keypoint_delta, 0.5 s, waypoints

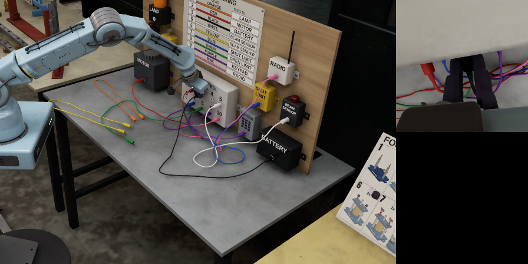R 42 874 1621, 33 90 28, 65 0 -76, 12. Base. Camera 1004, 3 55 84, 100 -5 0

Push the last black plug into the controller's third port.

R504502502509498493493498512 B500500500
